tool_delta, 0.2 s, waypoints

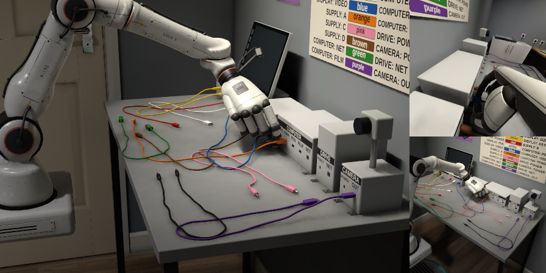R 181 495 1505, 43 90 2, 19 -7 -98, 4, tips 23 49 153, 28 84 157, 9 64 89, -15 62 79, -32 60 72. Base. Camera 1327, 0 31 95, 100 1 0

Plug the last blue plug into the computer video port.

R504497503500500499496t504519491i501479488m500500500r500500500l501500500 B500500500
